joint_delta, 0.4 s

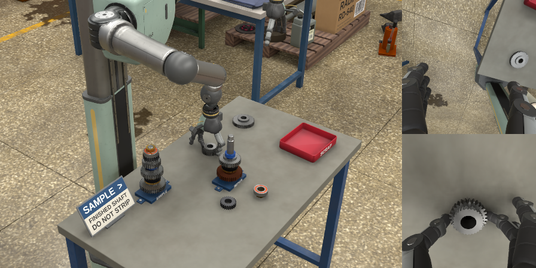R joints 90 22 -122 114 -60 -12 19, 393 -94 839, -1 1 -100, -94 34 1, 57, tips 0 -39 145, 23 77 145, 0 35 147, -23 78 145. L joints 141 63 -135 113 -85 20 -139, 452 403 1105, -1 0 -100, 0 -100 0, 126, tips 0 76 145, 23 -74 147, 0 -74 147, -23 -74 147. Torso joints 790. Base. Camera 1087 -1655 2048, -35 75 -56, 91 43 0

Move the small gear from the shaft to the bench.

R503503502505499497503504t500496500i500501500m500503500r500501500 B500500500
